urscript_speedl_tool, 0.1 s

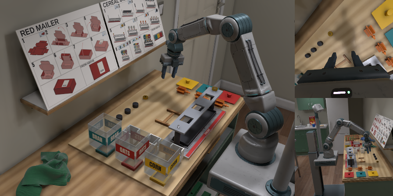R 137 785 1458, -12 99 6, 92 9 37, 48. Base. Camera 967, 2 54 84, 100 -4 0

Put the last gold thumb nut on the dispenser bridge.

speedl(in_tool([0.098, -0.094, 0.142, 0.02, 0.09, -1.16]), a=5)
rq_move(144)
set_base([0.000, 0.000, 0.00])
